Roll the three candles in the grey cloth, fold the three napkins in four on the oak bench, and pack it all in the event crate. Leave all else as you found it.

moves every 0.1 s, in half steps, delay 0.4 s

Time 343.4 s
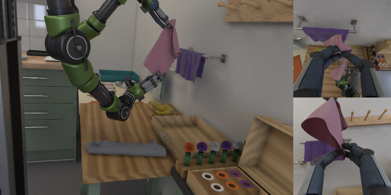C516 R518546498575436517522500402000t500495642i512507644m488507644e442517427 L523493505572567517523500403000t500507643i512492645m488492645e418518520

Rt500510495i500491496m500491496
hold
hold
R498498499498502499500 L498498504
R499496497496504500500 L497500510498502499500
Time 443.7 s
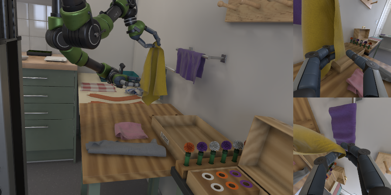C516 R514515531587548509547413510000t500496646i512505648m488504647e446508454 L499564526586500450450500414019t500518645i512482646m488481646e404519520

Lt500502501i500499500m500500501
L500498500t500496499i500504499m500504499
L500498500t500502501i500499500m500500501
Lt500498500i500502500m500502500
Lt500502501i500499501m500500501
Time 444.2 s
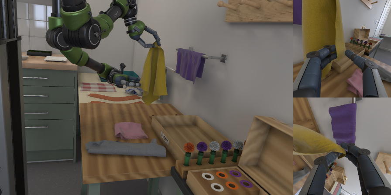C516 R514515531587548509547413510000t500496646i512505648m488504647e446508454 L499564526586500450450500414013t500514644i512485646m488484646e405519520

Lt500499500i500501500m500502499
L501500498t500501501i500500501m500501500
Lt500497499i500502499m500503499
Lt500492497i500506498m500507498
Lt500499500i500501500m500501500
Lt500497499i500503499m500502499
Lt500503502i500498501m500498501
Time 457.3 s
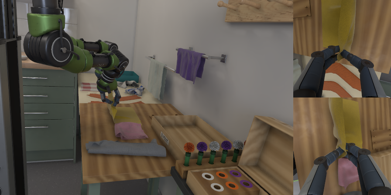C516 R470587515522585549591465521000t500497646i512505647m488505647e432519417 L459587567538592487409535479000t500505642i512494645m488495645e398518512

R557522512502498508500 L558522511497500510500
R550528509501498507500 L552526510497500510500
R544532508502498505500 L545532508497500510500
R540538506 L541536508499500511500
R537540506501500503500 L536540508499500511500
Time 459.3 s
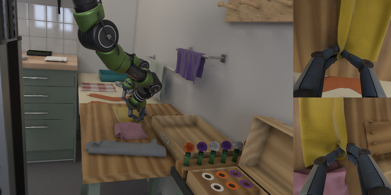C516 R500607522509585551595477522000t500497646i512505647m488505647e461508445 L489606574513598484403509478000t500504642i512494645m488495645e435512542

Rt500512493i500489494m500489494 Lt500494498i500505498m500506498
R501498498t500503497i500495497m500496497 L499498497t500504501i500497500m500497500
Rt500489500i500508499m500508499 L501498498t500510503i500493501m500492501
R503498499501500498500t500495500i500502499m500502499 Lt500511503i500492501m500492501
R503498499t500487501i500510500m500511500 L503498499t500510503i500491502m500491502
R504498500501500498500t500495500i500504500m500505500 L505498498t500506501i500494501m500494501
R504498500502500496500t500492500i500508500m500508500 L507498499t500504500m500495500
R506498501t500497500i500504500m500503500 L507498499t500504500i500496500m500496500
R507498504501500494500t500495500i500506500m500505500 L511498501501500498500
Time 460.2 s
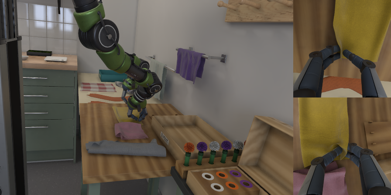C516 R500607522509585552595477522001t500491645i512509646m488508646e461508445 L489607574513598484403509478006t500512644i512489646m488489646e435512542

R512498507501500494500t500496500m500504500 L513498500503502495500i500497500m500498500
R516498509503500490500m500504500 L517498502505502491500t500501500
R520496509504500488500i500502500 L521496502505500487500t500501500m500499500
R520490506503500486500 L523490503506500485500
R519480503504500484500 L522482501509500484500
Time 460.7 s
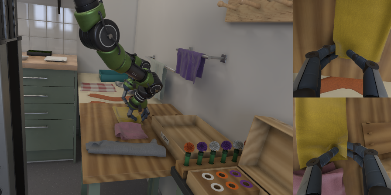C516 R502606523511585552594474521017t500482646i512517646m488516646e462507446 L491607574513598484403509478021t500520646i512482646m488482647e437511543

R512468499504500484500 L517472498511498483500
R505456496505500487500t500499500i500501500m500501500 L510464494512498486500
R494448486505500487500 L501458489512498486500
R488442475507500488500t500498500i500502500m500502500 L495454484511498488500t500499500i500501500m500501500
R480442466507498490500 L488456480510498490500
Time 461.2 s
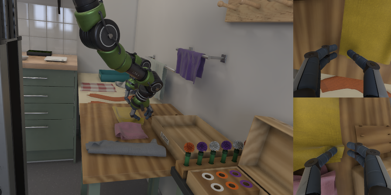C516 R507605525518582554592466521024t500479646i512520646m488520646e461508445 L496605575521597488404519479024t500521646i512480647m488480647e435512541

R478442461508498493500t500498500i500502500m500502500 L485458478508498493500
R478452465507498495500 L484466480507498495500
R483464473506498497500 L486474483
R489478483504498497500 L492484489
L496492495
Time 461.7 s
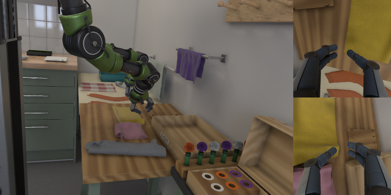C516 R506594522526578557588456520027t500477646i512522646m488522646e450514434 L497597573531595497407530479023t500521646i512480647m488481647e425516533

hold
hold
hold
hold
R498494487 L495496488503500499500m500499500
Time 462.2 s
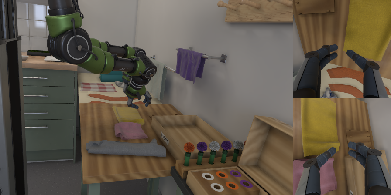C516 R503587517527575560586453519030t500476646i512523647m488523646e444517427 L494592570533594500408532479022t500520646i512481647m488481647e420517529

R497490471503498499500 L493494476t500502500i500498500m500498500
R499484452 L489492458504498500500
R498480436505498498500 L485490444505496503500t500503500i500497500m500497500
R500474423508498498500 L481490431505496503500
R500472416508496498500 L479492421507498504500t500502500i500498500m500497500
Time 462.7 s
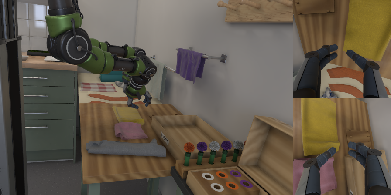C516 R503587516527575560586453519030t500476646i512523647m488523646e443517426 L494592570533594501408533480022t500520646i512481647m488481647e419517529

R500470416508496498500 L477496415507498504500
R501472421508496498500 L477498413507498504500t500502500i500498500m500498500
R501474426509496496500 L478504409506498506500
R502476428507496495500 L477508404506498510500i500498500m500499500
R501478430507496495500 L477516399507498513500t500501500
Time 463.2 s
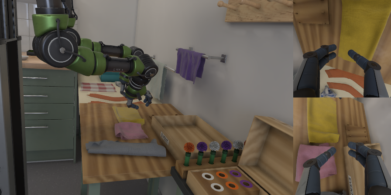C516 R503582501526572565585451519030t500476646i512523647m488523646e436518418 L491590556531595506407532479029t500524646i512478647m488477647e412519524

R502478433507496495500 L478520397506498514500t500501500m500499500
R500480436507496495500 L478526402505498516500
R501480444506496497500 L480528410504498518500
R499484452506496497500 L483528425502498517500
R499486463506496497500 L487528441501498514500
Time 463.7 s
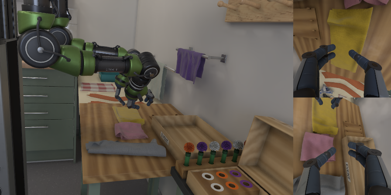C516 R503576485526567570583448519030t500476646i512523647m488523646e427519412 L486592536525596512406527479033t500526646i512475647m488476647e404519521

R498490474506498497500 L488530459501498514500
R499490481505498498500 L492530473501500512500
R499492486 L493530483499500511500
R498494490503498499500 L495532488500500509500
R499496493503498499500 L498530492500500509500
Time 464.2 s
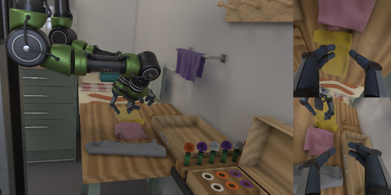C516 R504572474526562574581444518030t500476646i512523647m488523646e422518411 L482598518512598516404516478034t500526646i512475647m488475647e408519521

R498496495504498497500 L497528494498500508500
L497522496
L496518498498500504500
hold
hold
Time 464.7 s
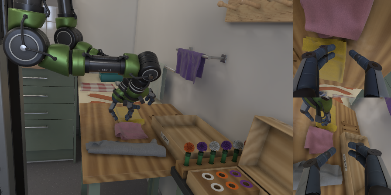C516 R504571471525560576580443518030t500476646i512523647m488523646e421518411 L481605515504599516403508478034t500526646i512475647m488475647e415518520

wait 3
R499500502 L499500502
hold
L499500502
hold
hold
L497502501
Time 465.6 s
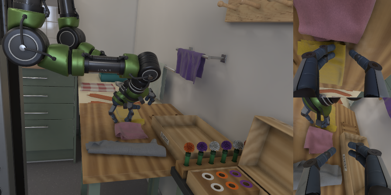C516 R504571471525559577580443518030t500476646i512523647m488523646e420518411 L481608515502599515403506478034t500526646i512475647m488475647e418518520

L497504501
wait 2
Lt500499500i500501500m500501500
Lt500496499i500503499m500503499
Lt500492498i500506499m500506499
Lt500487496i500510497m500510497
Lt500487495i500511497m500511497
Lt500494499i500506499m500506499
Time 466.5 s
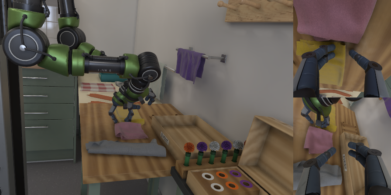C516 R504571471525559577580442518030t500476646i512523647m488523646e421518411 L480609515502599515403505478033t500526646i512475647m488475647e418518520

Lt500508503i500495502m500495502
Lt500509504i500494503m500494503
hold
Lt500500501i500500501m500501500
Lt500494499i500504499m500505499
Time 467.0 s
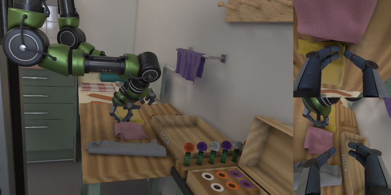C516 R504571471525559577580442518030t500476646i512523647m488523646e421518411 L481609515502599515403506478009t500512642i512486644m488486644e418518520

L496500498t500499500i500501500m500502500
Lt500494498i500506499m500506499
Lt500499500i500501500m500501500
Lt500494498i500505499m500505499
L497498501t500489496i500509497m500509497
Lt500486494i500511496m500511496
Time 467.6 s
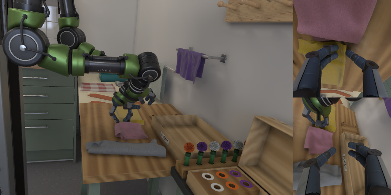C516 R504571471525559577580443518030t500476646i512523647m488523646e421518411 L480609515502599515403506478016t500517645i512483646m488484646e418518520

Lt500489495i500510496m500509496
Lt500493498i500506498m500506498
Lt500494498i500506498m500506498
Lt500493498
Li500507498m500507497
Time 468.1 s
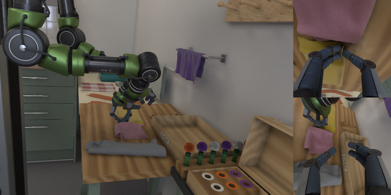C516 R504571471525559577580442518030t500476646i512523647m488523646e421518411 L480609515502599515403506478000t500507641i512491644m488492644e418518520

Lt500493497
Lm500508497
Lt500492496i500508497
hold
hold
hold
Lm500508497
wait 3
L497496501
L497492501499500497500
R497498501500498500500 L498488504498500495500
L498482504496500491500
R498496504 L499478506495500488500
R497496505 L497474510495500488500
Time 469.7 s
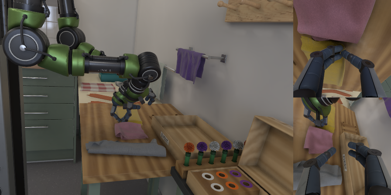C516 R504571471525559577580443518030t500476646i512523647m488523646e421518411 L480609515502599515403506478000t500505641i512493644m488493644e417518520

R497496505 L499470511494502486500
R497496505 L499466515495502484500
R496496507502498501500 L499462515493502480500
R496494512502496501500 L500458521492502477500
R494494515504494502500 L500454525488504475500
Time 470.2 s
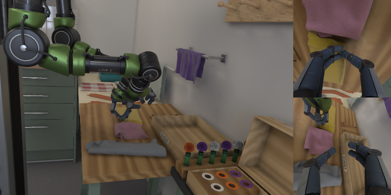C516 R504571472525559577580443518030t500476646i512523647m488523646e421518411 L480604516509599512403512478000t500505641i512493644m488493645e412519520

R492492519505494503500 L499446531488506471500
R492492523507494504500 L500442534487508468500
R491492525508494502500 L501438537488508467500
R490492527508494502500t500499500i500501500m500501500 L502436539488508467500
R490492527510494503500 L503436540488508467500
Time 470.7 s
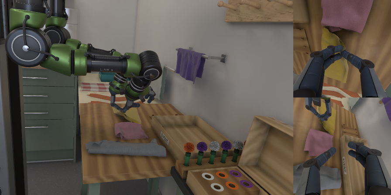C516 R503570474522558578580443520030t500476646i512523647m488523646e422518411 L481596520525597505406526479000t500505641i512493644m488493645e401519521

R492490528509494505500 L503438540488508467500
R492490528511498506500 L504440539489510469500
R492490528511500508500t500499500i500501500 L503442536490510472500
R489492528514506512500 L506442535492510473500
R489490528516510517500m500501500 L507442538492508473500
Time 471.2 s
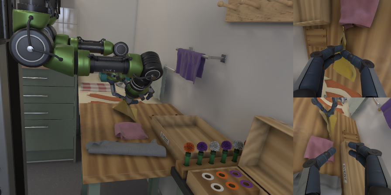C516 R502568480517554583580444520031t500475646i512524647m488524646e424519411 L482582529548587493413546481000t500505641i512493644m488493645e388517517

R488490527517514523500 L509442539494508474500
R488490530519516528500 L509442539493510476500
R488490530521516532500 L510444537494512477500
R489488533523516533500 L511444538494512477500
R488488535523514533500 L512444536494512477500
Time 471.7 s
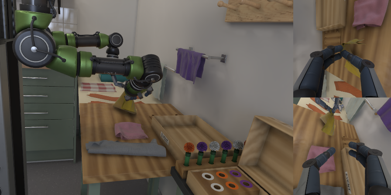C516 R500566487516547587586450512033t500474646i512524647m488524647e426519412 L484569537565574483424562483000t500505641i512493644m488493645e384516511

R489486537524510531500 L512442536494512477500
R489486537523506528500 L514442533495512475500
R488488539523502526500 L513442530495512475500
R489488542523500524500 L513444527495514475500
R488486543523500521500 L513444527494514477500
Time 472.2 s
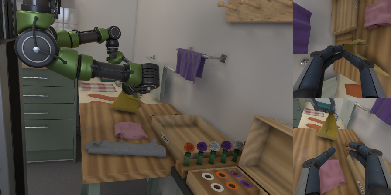C516 R498563494516536592596471495033t500474646i512524647m488525647e427519412 L487556545575561473435574485000t500505641i512493644m488493645e389516508

R488486543522498519500 L513448523496514478500
R487488541518498517500 L512452520497512480500
R492490532516496513500 L510462515497510485500
R492492523513498509500 L506472510498508487500
L503484504
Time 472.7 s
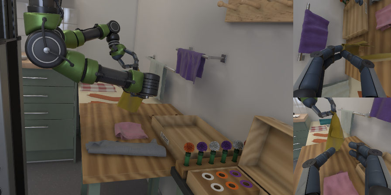C516 R496560504512522597599491490033t500474646i512524647m488525647e431519414 L491543551581545463448585488000t500505641i512493644m488493645e396518511

hold
L498496499
R498500499
hold
hold
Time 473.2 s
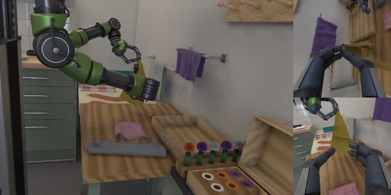C516 R494559510509514599600500491033t500474646i512524647m488525647e435519416 L493537554583536457456589490000t500505641i512493644m488493645e400518514

hold
hold
hold
hold
hold
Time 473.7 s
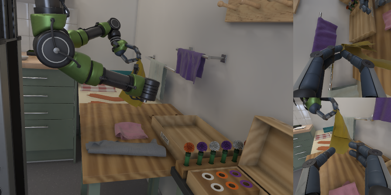C516 R494559510509513599600500491033t500474646i512524647m488525647e436519416 L493537554583536457456589490000t500505641i512493644m488493645e400518514

hold
hold
hold
hold
hold
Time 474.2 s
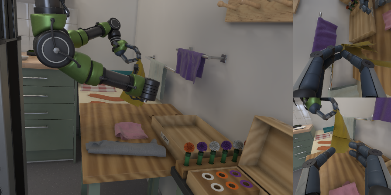C516 R494559510509513599600500491033t500474646i512524647m488525647e436519416 L493537554583536457456589490000t500505641i512493644m488493645e400518514

hold
hold
hold
hold
hold
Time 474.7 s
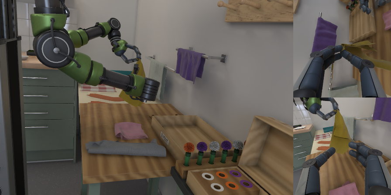C516 R494559510509513599600500491033t500474646i512524647m488525647e436519416 L493537554583536457456589490000t500505641i512493644m488493645e400518514

hold
hold
hold
hold
hold
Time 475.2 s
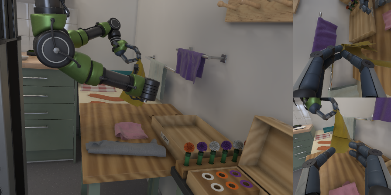C516 R494559510509513599600500491033t500474646i512524647m488525647e436519416 L493537554583536457456589490000t500505641i512493644m488493645e400518514

hold
hold
R496498500500504500500 L499498497500498500500
R492498502502508501500t500499500i500501500m500501500 L502496496500496500500
R488498505503514499500 L504496493500492500500
R485498508503520499500 L505494491500490500500
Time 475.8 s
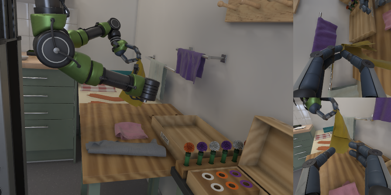C516 R494559510509513599600500491033t500474646i512524647m488525647e436519416 L493537554583536457456589490000t500505641i512493644m488493645e400518514

R483498511505526498500i500501500m500501500 L508494489500486500500
R483498516505530498500t500499500i500501500 L509492487500484500500
R484498517505532498500 L512492486500484500500
R486498517506532497500 L512492486500482500500
R488496518508532498500 L512494486500482500500
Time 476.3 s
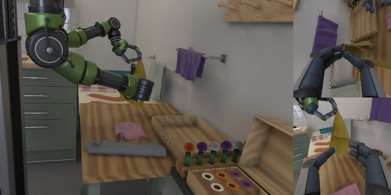C516 R493559511518512598598500482035t500473646i512525647m488525647e432519414 L494536553585536461456589488000t500505641i512493644m488493645e399518513

R487496520509532496500t500499500i500501500m500501500 L509494487501482498500
R487496520509532496500 L511492488501482498500
R489496521507530495500 L511492488500482500500
R492498523507530495500 L512492486500482500500
R496498525507530495500i500501500m500501500 L512492486498482499500
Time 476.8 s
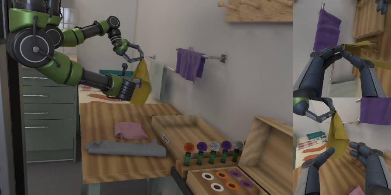C516 R490558515541507591591500459036t500473646i512526647m488526647e423518408 L497535551589537473458589482000t500505641i512493644m488493645e395517510

R499496527508530493500 L511492488500480500500
R501494528509530491500 L511492488500480500500
R503496529509530491500 L512492486501480498500
R506496531509530491500t500499500 L510492485501482498500
R509496530509526491500 L509494487498482499500
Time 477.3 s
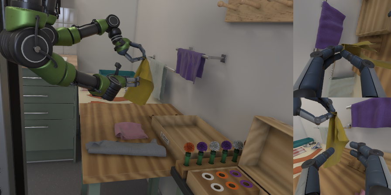C516 R490557520561500579579500439038t500472646i512527647m488527647e423518404 L500533548592536485461589476000t500505641i512493644m488493645e390517508

R509496525507524490500 L507492490500484500500
R510496519505518491500 L506494492500488500500
R509496512503512495500 L504496493500490500500
R506496506 L503498495
hold
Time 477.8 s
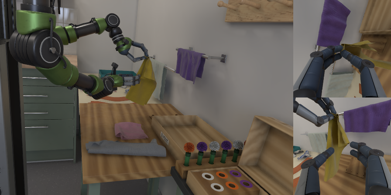C516 R491556526577490564564500423039t500471646i512528647m488528647e428519409 L503532546593536499465589471000t500505641i512493644m488493645e385516508

hold
hold
hold
hold
hold
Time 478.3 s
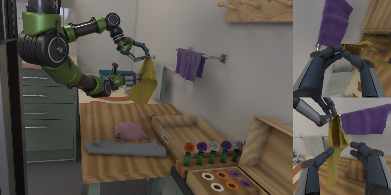C516 R493555529580487558558499419040t500471646i512528647m488528647e430519413 L504532545593536504467589469000t500505641i512493644m488493645e383515509

hold
hold
hold
hold
hold
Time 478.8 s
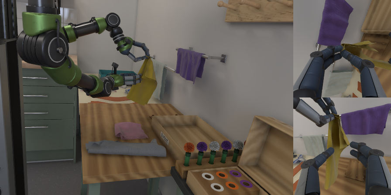C516 R493555529580487558559500419040t500471646i512528647m488528647e430519413 L504532545593536504467589469000t500505641i512493644m488493645e383515509

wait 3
R500500500
R502500501499502497500t500499500i500501500m500501500
R507498504497502496500t500498500i500502500m500502500
R511498508496504495500
R517498511494504494500t500498500i500502500m500502500
R522498514492504494500
R525496516490504493500
R525496516489502494500
R525496516491502495500
